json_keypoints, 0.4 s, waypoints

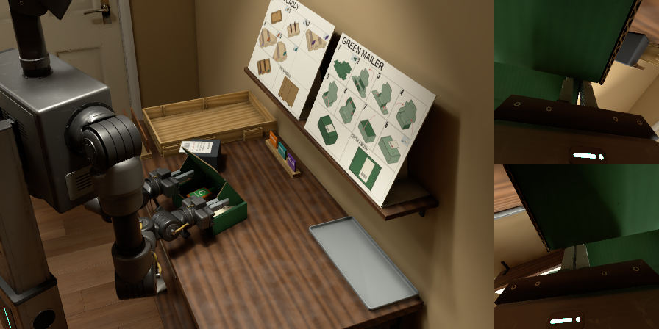R 490 -133 882, 99 -11 -3, 11 99 2, 2. L 507 64 886, 100 -6 -3, 6 100 -1, 13. Base. Camera -451 -1229 1969, 57 61 -55, 72 -69 0
{"right": {"points": [371.0, -119.0, 885.4, 488.9, -143.4, 881.3, 491.4, -121.6, 881.8]}, "left": {"points": [387.4, 71.2, 889.2, 508.1, 80.9, 885.9, 506.2, 47.6, 886.3]}, "base": [0.0, 0.0, 0.000]}

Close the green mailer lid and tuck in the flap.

{"right": {"points": [371.0, -118.0, 886.2, 489.0, -141.8, 881.4, 491.3, -121.7, 881.7]}, "left": {"points": [345.3, 97.6, 907.2, 466.8, 99.8, 901.5, 460.8, 60.3, 898.9]}}
